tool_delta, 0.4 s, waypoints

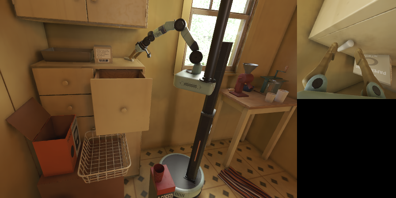R -110 169 1160, -58 71 41, -58 1 -82, 48. Camera 1326, 3 41 91, 100 -6 0

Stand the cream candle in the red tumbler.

R503501521500500500500
